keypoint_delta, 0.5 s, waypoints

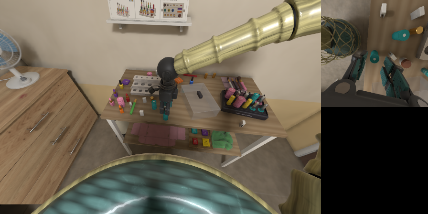R 30 479 392, 0 100 0, 29 0 96, 46. Camera 582, 0 77 64, 100 0 0

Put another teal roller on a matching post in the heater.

R502541500501499500501499500
